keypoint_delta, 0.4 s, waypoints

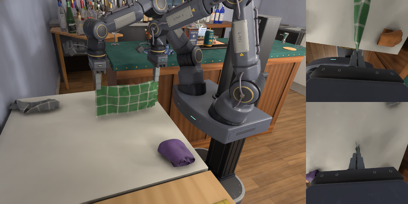R -212 353 743, -6 100 -1, -41 -1 91, 2. L 28 354 851, -1 100 1, -41 -1 91, 2. Base. Camera 1301, 2 49 87, 100 -4 0

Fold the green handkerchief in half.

R517531472484499520488497512 L514531470494497516490499524 B500500500
